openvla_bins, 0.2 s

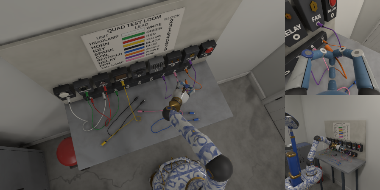R 253 -54 1111, 48 -57 67, 59 77 23, 0, tips 0 -6 131, 9 3 134, -8 4 134. Base. Camera 1225, 0 -32 -95

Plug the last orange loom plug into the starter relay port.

114 113 132 134 129 99 27 128 128 128 128 128 128 128 128 128 128 128 128
